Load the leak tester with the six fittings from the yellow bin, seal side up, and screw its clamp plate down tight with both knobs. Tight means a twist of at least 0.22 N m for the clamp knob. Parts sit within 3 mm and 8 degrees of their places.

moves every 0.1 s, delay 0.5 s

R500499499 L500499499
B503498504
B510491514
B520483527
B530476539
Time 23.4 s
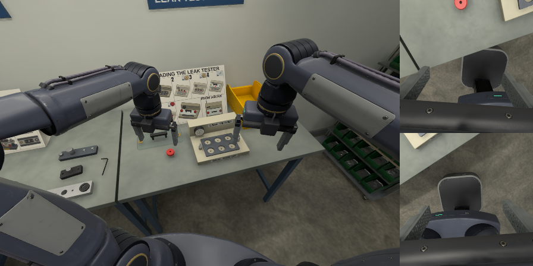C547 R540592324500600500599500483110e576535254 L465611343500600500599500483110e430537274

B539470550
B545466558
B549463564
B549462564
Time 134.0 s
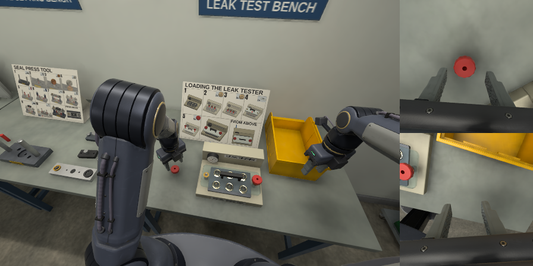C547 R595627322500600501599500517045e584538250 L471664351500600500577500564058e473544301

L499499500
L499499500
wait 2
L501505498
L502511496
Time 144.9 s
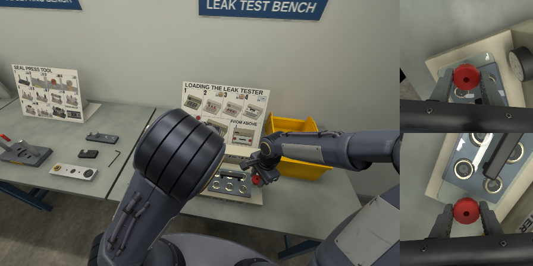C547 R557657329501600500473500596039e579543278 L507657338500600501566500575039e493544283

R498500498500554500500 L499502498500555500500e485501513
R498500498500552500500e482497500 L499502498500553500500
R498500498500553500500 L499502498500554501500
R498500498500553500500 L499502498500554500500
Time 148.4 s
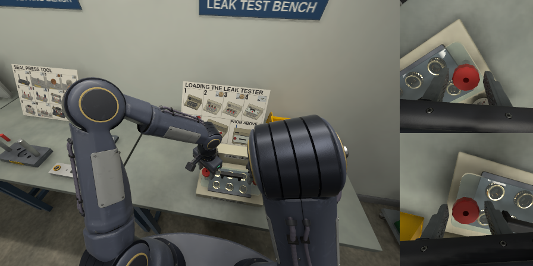C547 R557657329500600501402500482053e529544280 L507657338500600500431500573053e451550313

R500500499500447500500 L501500498500448500500
R500499499500447500500 L500500499500447500500
R500499499500446500500 L499500500500446500500
R500499499500447500500 L499499499500446500500
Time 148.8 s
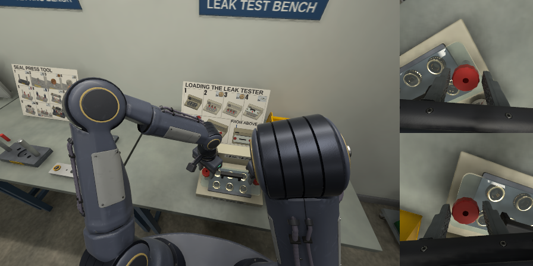C547 R557657329500600500404500471048e529544280 L507657338500600500424500565048e451550313

R500499499500448500500 L500499499500448500500
R500499499500448500500 L500500499500448500500e517494489
R500500499500446500500 L500500499500446501500
R500500499500447500500 L500499499500447501500
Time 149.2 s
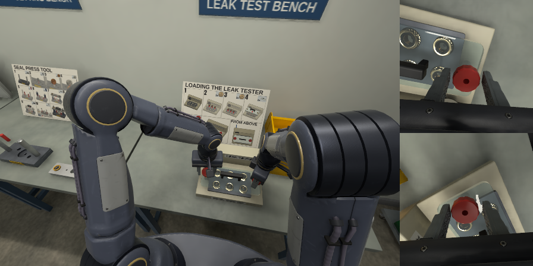C547 R557657329500600500453500412048e540541279 L507658338500600500400500492048e456547309

R499499499500447500500 L500499499500446500500
R499499499500448500500 L500500499500448500500
R500499499500447500500 L500500499500447500500
R500500499500447500500 L500499499501447500500
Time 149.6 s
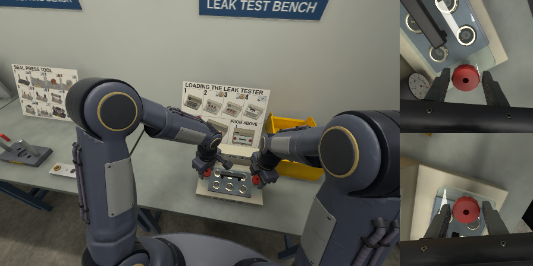C547 R557658329500600500530500405048e551539278 L507658338500600500436500423048e461545305

R500500499500447500500 L499499499501447500500
R500499499500447500500 L499500499500447500500
R499499499500448500500 L500500499500448500500e520500488
R499499499501447500500 L500499499500447500500
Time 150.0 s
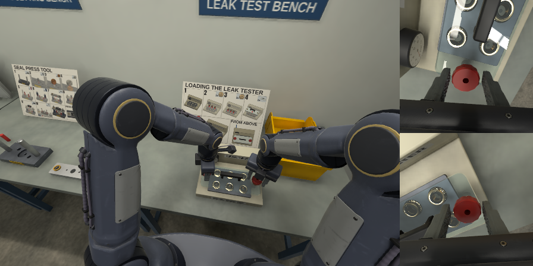C547 R557658329500600500590500456048e560539278 L507658338500600500511500401048e468543300

R500500499501446500500 L500499499500447500500
R500500499500447499500 L499499499500447500500
R499499499500448499500 L499500499500447500500
R499499499500448500500 L499500499500447500500
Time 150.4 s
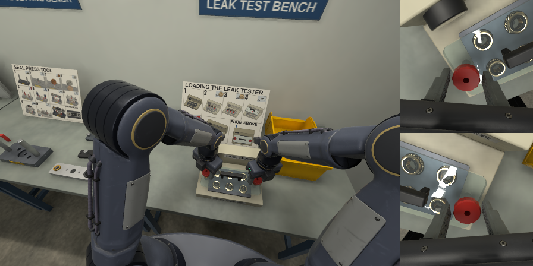C547 R557658329500600500594500534048e568540278 L507658338500600500579500439048e474542295

R500500499500447500500 L499499499501447500500e523506485
R499500500500446500500 L500499499501447500500
R499499499500447500500 L500500499500448500500
R499499499500447499500 L499500500500447500500
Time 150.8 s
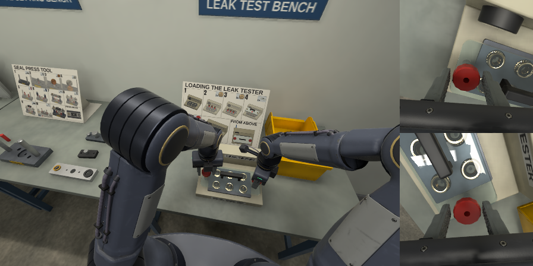C547 R557658329500600500541499591048e574542278 L507658338500600500599500515048e482542290

R499499499500448499500 L499500499500448500500
R499499499500447500500e509504501 L499499499501447500500
R500500499500447500500 L499499499501447500500
R499500499500447500500 L499500499500448500500
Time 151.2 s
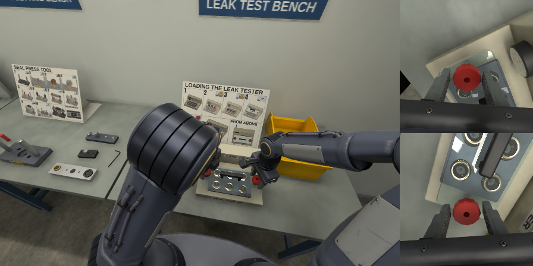C547 R557658329500600500462500592048e580544278 L507658338500600500557500582048e492544284

R499500499500446500500 L499500499500447500500e524517489
R500499500500456500500 L500499499500456500500
R499499499500477500500 L500499499500477500500
hold
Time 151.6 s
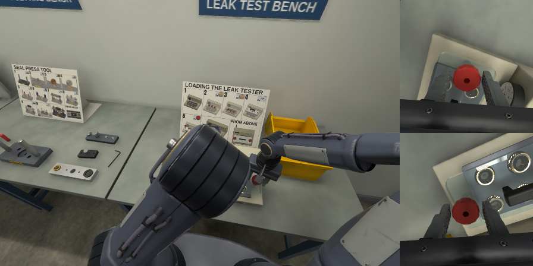C547 R557657329500600500407500538048e585546278 L507658338499600500481500598048e501548278

hold
hold
R500499499500500500460 L499500499501500500460
R500499499500500500460 L499500499501500500460
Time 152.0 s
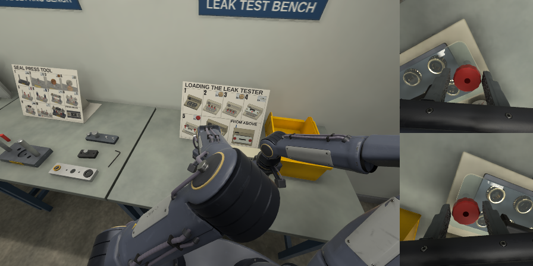C547 R557658329500600500405500469048e589548279 L507658338499600500423500563048e510555273

R499499500500500500460 L499499499500500500460
L499499499500500500460
R499499499501500500460 L500499499500500499490
L500499499500500499490
R498499499500508500500 L500499499500508500490
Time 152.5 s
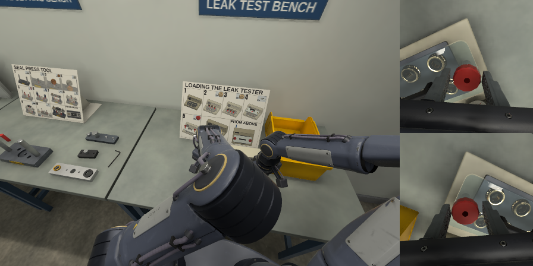C547 R557658329500600500406500467048e589548279 L507658338499600500421499562048e511555273

R498499499500529500500 L500499499499529500500
R498500499500547500500 L499499499499547500500
R498500499500553500500 L500500499500553499500
R498500499500552500500 L500500498500553499500
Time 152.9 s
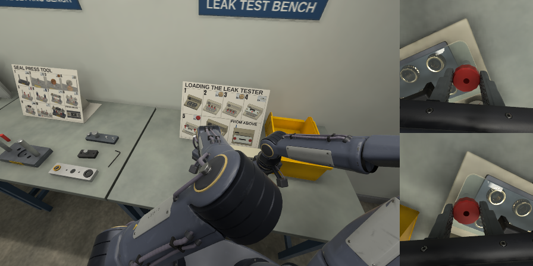C547 R557658329500600501406500467039e589548278 L507658338499600500421499562039e511555273

R498500499500552501500 L500500498499553500500e480489512
R498500499500554501500 L500500498499554500500
R498500499500554500500 L500500498499553500500
R498500499500553500500 L500500498499553500500
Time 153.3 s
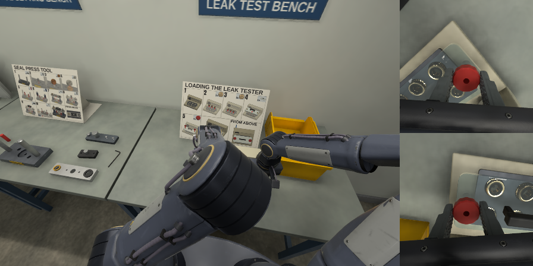C547 R557658329500600501400500506039e587547278 L507658338499600500451499587039e507552275

R498500499501553501500 L500500498499554500500
R498500499501553501500 L500500498499553500500
R498500499500554500500 L500500498499554500500
R498500498500554500500e483495500 L499500498499554500500e481498514
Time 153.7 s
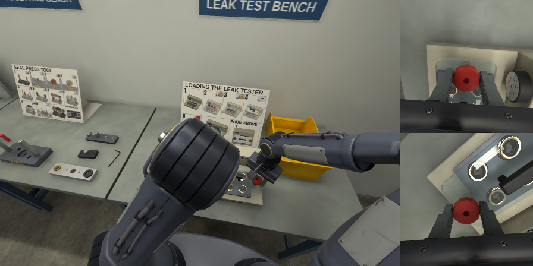C547 R557658329500600500434500575039e582545278 L507658338499600501528499596039e497546281

R498500498501554500500 L499500498499554500500
R498500498501553500500 L499500498499554501500
R498500498500553500500 L499500498499553501500
R498500498500553500500 L499500498499552501500
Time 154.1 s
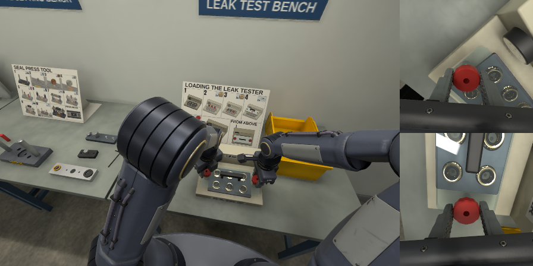C547 R557658329500600500508500600039e578543278 L507658338500600501588500547039e487543286

R498500498500554500500 L499500498500554500500
R498500498500553501500 L499500498500554500500
R498500498501553501500 L499500498500553500500
R498500498500553500500 L499500498500553500500e488503511
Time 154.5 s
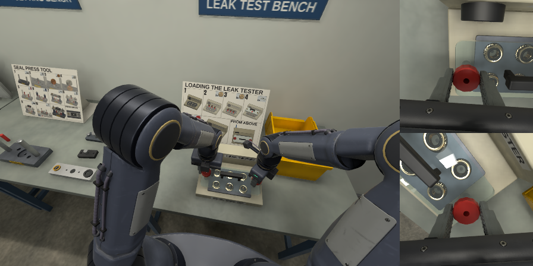C547 R557658329500600500578499563039e571541278 L507658338500600501595500467039e479542292

R498500498500554501500 L499500498500553500500
R498500498500553501500 L499500498500552500500
R498500498500554501500 L499500498500554500500
R498500498500553501500e475501502 L499500498500553500500
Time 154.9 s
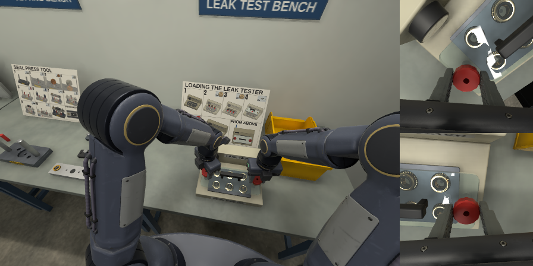C547 R557658329500600500599500488039e565540278 L507658338500600500542500409039e471542298

R498500498501553500500 L499500498500553500500
R498500498501554500500 L499500498500553500500
R498500498501554500500 L499500498500553500500
R498500498500553500500 L499500498500553500500
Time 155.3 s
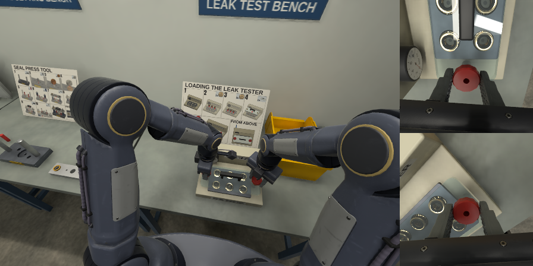C548 R557658329501600500560500420039e557539278 L507658338500600500465500406039e464543302

R498500498500553500500 L499500498499554501500e491507510
R498500498501552500500 L499500498500552501500
R498500498501554500500 L499500499500553500500
R498500499500545500500 L499500499500544500500
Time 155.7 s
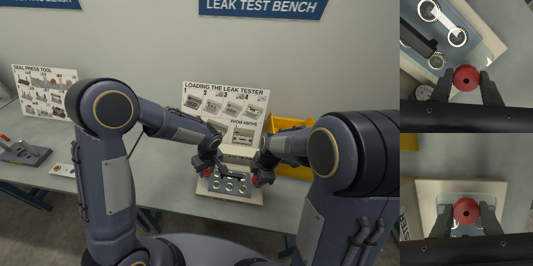C548 R557658329500600500483500401039e546540278 L507658338500600500408500461039e458546307

R498500499500525500500 L499500499500525501500
hold
hold
R500499499500500500500 L500500498500500500500
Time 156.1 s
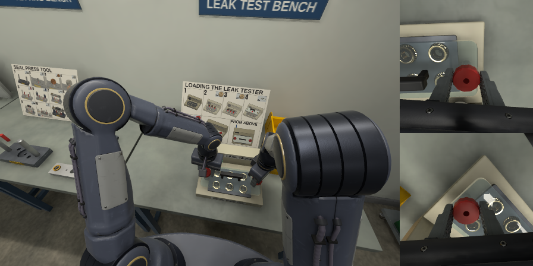C548 R557658329500600500418500443039e535542279 L507658338500600500408500539039e453548311

hold
hold
hold
R499499499500500500514 L499500499500500500514
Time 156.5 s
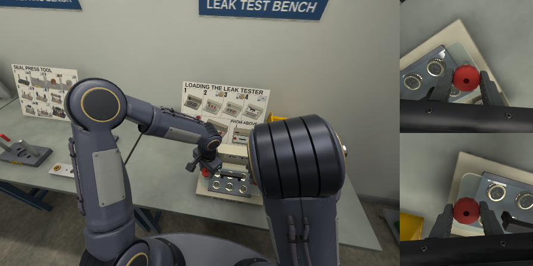C547 R557658329500600501402500482039e528544280 L507658338500600500431500573039e451550313

R499499499500500500510 L499500499500500500509
hold
hold
L500499499
R501500499
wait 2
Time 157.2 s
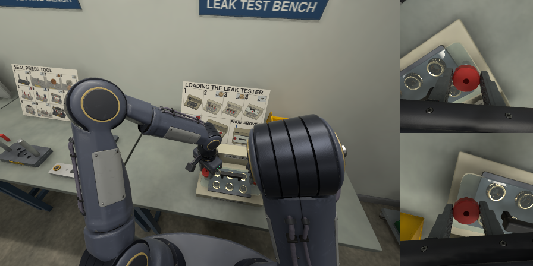C547 R557658329500600500402500482044e528544280 L507658338500600500432500573048e451550314

hold
R499499499500486500500 L500499499500486500500
R498500499500464500500 L500499499500464500500
R499500499500450500500 L501499499500450500500
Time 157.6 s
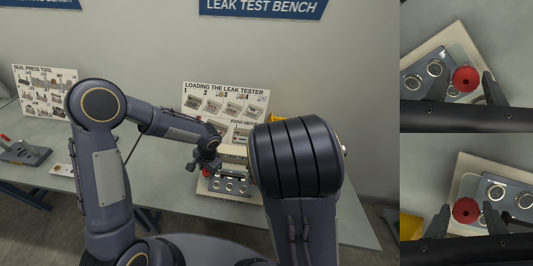C547 R558658329500600500402500482049e529544280 L507658338500600500432500573048e451550314

R500500498500446500500 L501500499500446500500
R500499499500447500500 L500500499500447500500
R500499499500447500500 L499499499500447501500
R500499499500447500500 L500499499500447501500
R500499499500447500500 L500499499501447500500
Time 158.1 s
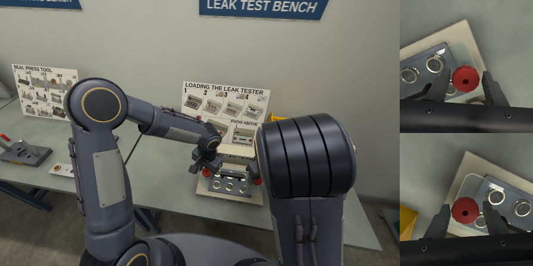C547 R557658329500600500409500458049e532543280 L507658338500600500416500554048e452549312

R500499499500448500500 L500499499501448500500e515494488
R500499499500448500500 L500500499500447500500
R500500499500447500500 L500500499500446500500
R500499500500446500500 L499499499500446500500
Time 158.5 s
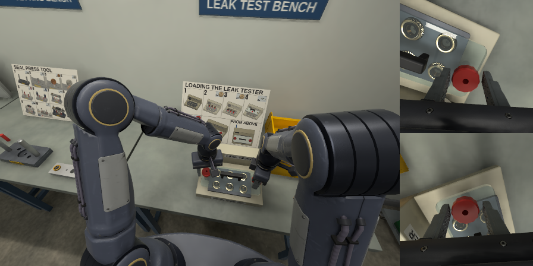C547 R557658329500600500467500406049e544540279 L507658338500600500403500477048e457547308

R500499499500447500500 L500499499500447500500
R500499499500448500500 L500500499500448500500
R499500499500446500500 L500500499500447500500e519497488
R499499499500447500500 L499499499500447500500
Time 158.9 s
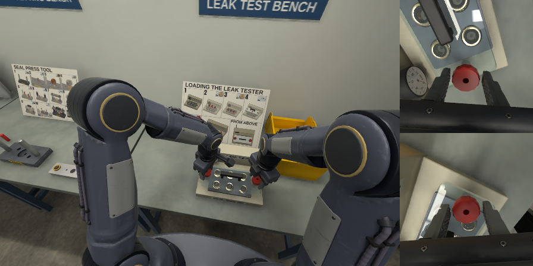C547 R557658329500600500545500411049e554539278 L507658338500600500449500414048e463544304

R500499498500448500500 L500499499500448500500
R500500499500448500500 L499500499500448500500
R500500499500447499500 L499499499500447500500
R499499499501448499500 L499499499500447500500
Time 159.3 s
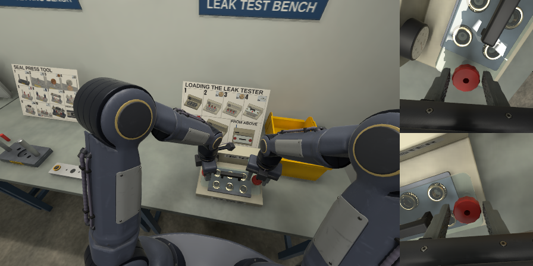C547 R557658329500600500596500471049e563540278 L507658338500600500527500404048e469543299

R499499499500448500500 L500500499500447500500
R500500499500448500500 L500500499500448500500
R500500500500446500500 L500499499500447500500e524505485
R499499499500447500500 L499499499501448500500
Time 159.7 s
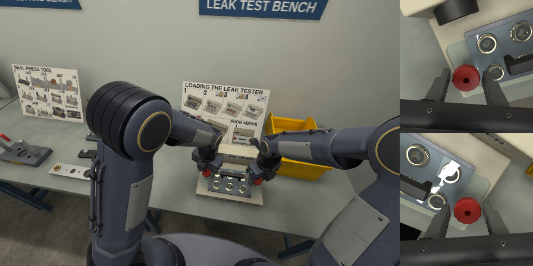C547 R557658329500600500587500549049e570541278 L507658338500600500588500453048e477542294

R499499499500448500500 L499500499501448500500
R499499499500447499500 L499500499500447500500
R499500499500446499500 L500499499500446500500
R499500499500447500500 L500499500500448500500
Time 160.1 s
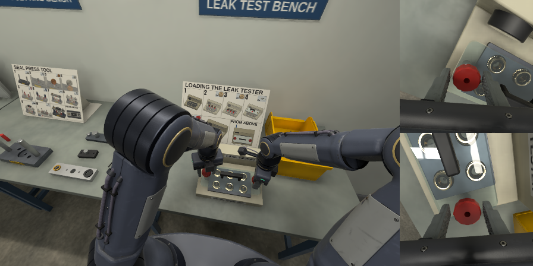C547 R557658329500600500526500597049e576542278 L507658338500600500595500531048e485543289

R500499499500448500500 L499500499500448500500
R500499500500447500500e509504501 L499500499500446500500
R499499499500447500500 L499500499500448500500
R499499499500446500500 L499499499500447500500
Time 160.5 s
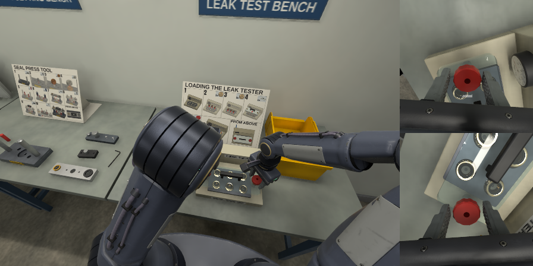C547 R557658329500600500448500586049e582545278 L507658338500600500544500590048e495545282

R499500499500461500500 L499499499500461500500
R499500500500482500500 L499500499501482500500
L499500500
R499499499
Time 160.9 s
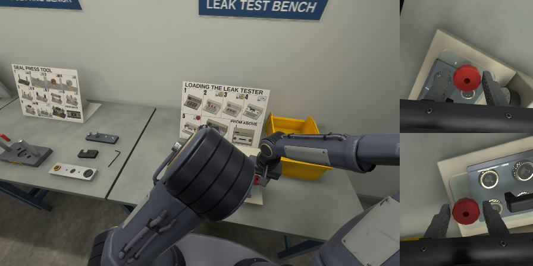C547 R557658329500600500403500524049e586547279 L507658338500600500467500594048e504550277

hold
hold
R499499499500500500460 L499499499500500500460
R499499499500500500460 L499499499500500500460
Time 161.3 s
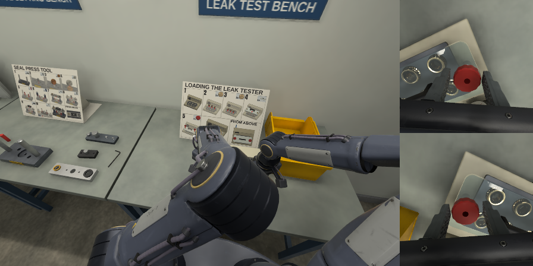C547 R557658329500600500405500468049e589549279 L507658338500600500422500562048e510554273

R499499499500500500460 L499499499500500500460
R499499499500500500460
R498499499
L500500499500500500460
R498499499500505500500 L500500499500505500500
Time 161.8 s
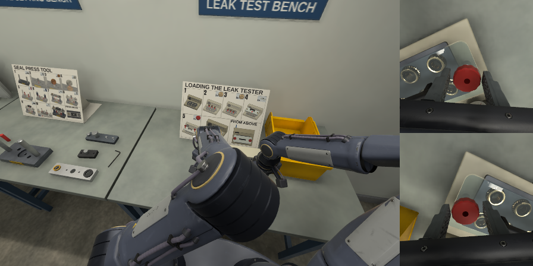C547 R557658329500600500405500467047e589549279 L507658338500600500422500562048e510554273

R498499499500525500500 L499500499500525500500
R498499499500544500500 L499500499499544500500e484489509
R498499499501552500500 L499500499499552500500
R498500499501553500500 L499500498499553499500
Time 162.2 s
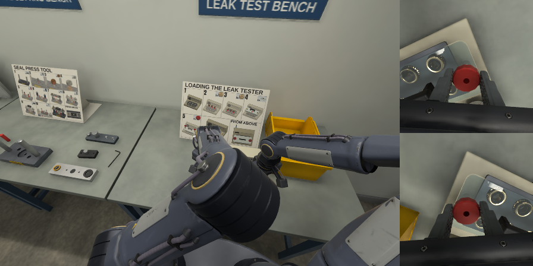C547 R557658329500600500405500468039e589548279 L507658338499600500422499562039e510554273

R498500499500554500500 L500500498499554499500
R498500499500553501500 L500500498499552500500
R498500499500554501500 L500500498499554500500
R498500499500552501500 L500500498499552500500
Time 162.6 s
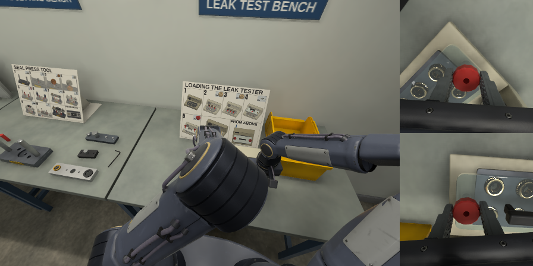C547 R557658329500600500401500511039e587547279 L507658338499600500456499590039e507552275

R498500499500553501500 L499500498499553500500e480494515
R498500499501553500500 L499500498499552500500
R498500499501553500500 L499500498498553500500
R498500499501554501500 L499500498498554500500
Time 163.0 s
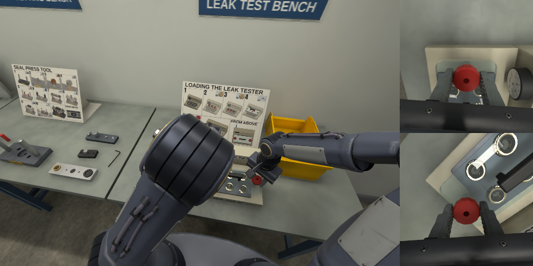C547 R557658329501600500440500580039e583545278 L507658338499600501535500594039e497546281

R498500498501553501500 L499500498499553500500
R498500498500552500500e483496500 L499500498500552500500
R498500498500553500500 L499500498500552500500
R498500498500553500500 L499500498500552501500
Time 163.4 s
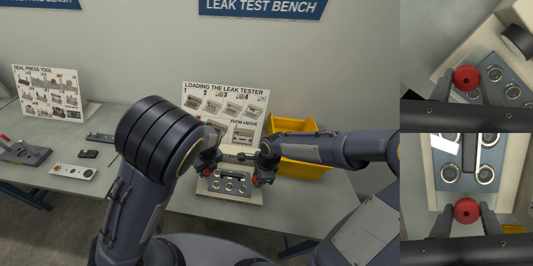C547 R557658329501600500515500599039e577543278 L507658338500600501592500540039e488543286

R498500498500552500500 L499500498500552501500e488501512
R498500498500552500500 L499500498500552500500
R498500498500554500500 L499500498500554500500
R498500498500554500500 L499500498500554501500
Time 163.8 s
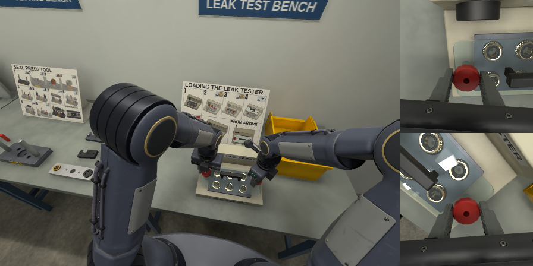C547 R557658329500600500582500557039e571541278 L507658338500600500592500461039e478542292

R498500498500553501500 L499500498500553501500
R498500498501553501500 L499500498500552500500
R498500498501554500500 L499500498500553500500
R498500498500553501500 L499500498499553500500e489505510
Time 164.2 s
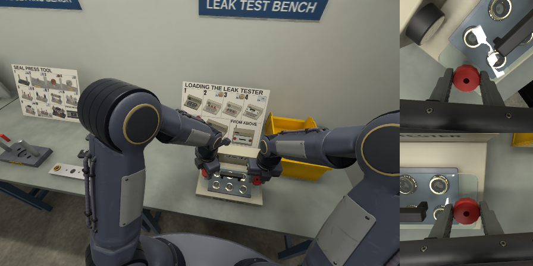C547 R557658329500600500598500481039e565540278 L507658338500600500537500407039e471542298

R497500498500553501500 L499500498499553500500
R497500498500553500500 L499500498500553500500
R497500498500552500500e472504503 L499500498500553500500
R497500498501552500500 L499500498499552500500
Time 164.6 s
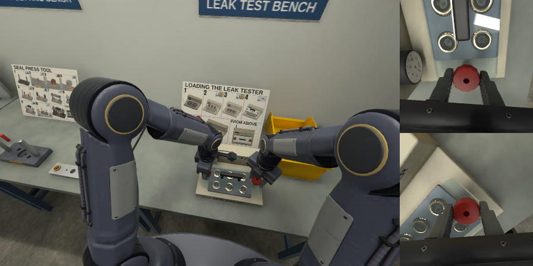C548 R557658329501600500554500416039e557539278 L507658338500600500459500409039e464544303

R498500499501554500500 L499500498499553500500
R498500499500552501500 L499500499500552500500
R498500499500543500500 L499500499500543501500
R498500499500536500500 L499500499500536501500
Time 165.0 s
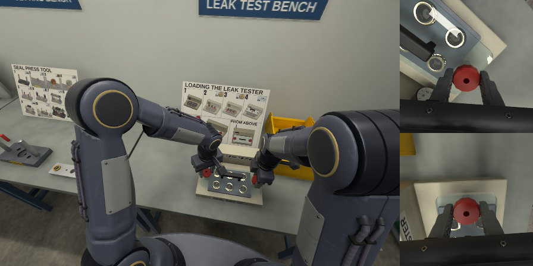C548 R557658329500600500478500402039e547540279 L507658338500600501406500466039e459546307

R498500499500527500500 L499500499500527500500
R498500499500520500500 L499500499500520500500
R498500498500512500500 L499500499500512500500
hold
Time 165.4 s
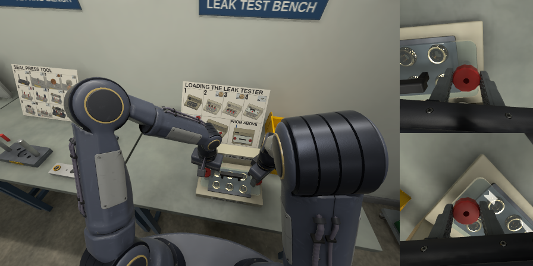C547 R557658329500600500416500446039e536542280 L507658338500600500409500542039e453549311

hold
R499499499500500500500
hold
hold
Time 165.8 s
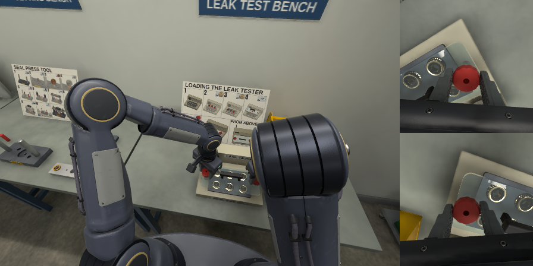C547 R557658329501600500402501479039e529544280 L507658338500600500430500571040e450551314

hold
R499499499500500500517 L500500499500501500517
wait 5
R501499499 L500498499
R500492498 L500491499
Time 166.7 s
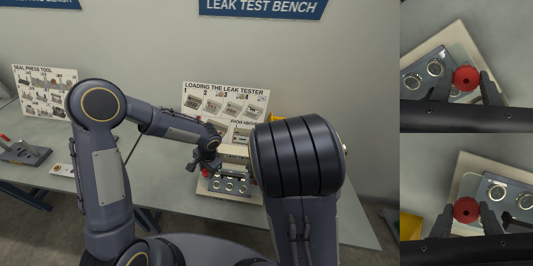C547 R557658329501600501402501481039e529544281 L507658338500600500431500572039e450551314

R500484497 L499483499
R504474496500497501500 L494473498500496500500
R512466494500493501500 L487466499500492501500
R523463490500486500500 L475463500500485500500
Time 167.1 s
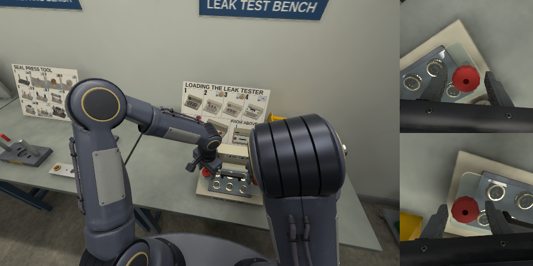C547 R557658329501600501402501481056e529544280 L507659338500600500431500573056e450551314

R533464486500479500500 L464464500500479500500
R538466484500475500500 L458465499500475500500
R538468483499475500500 L460467499500475501500
R537469484499476500500 L461468500500477501500
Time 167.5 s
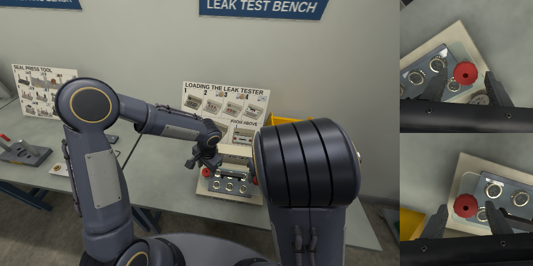C547 R558652329500600501402500479056e530542276 L506652338500600500430500571056e447549311

R531473487500480499500 L467473500499481500500
R520483492500488499500 L479483500499487500500
R506494496 L492494499
R500499500500499500500
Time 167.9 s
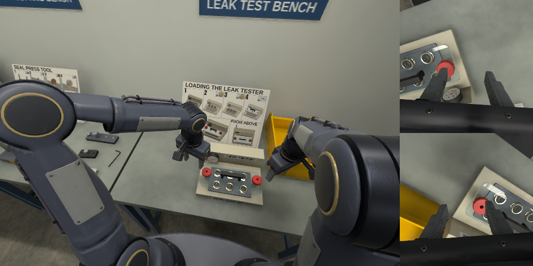C547 R571636324499600501412500453056e543535264 L492636338500600500413500549056e436542296

hold
hold
hold
hold
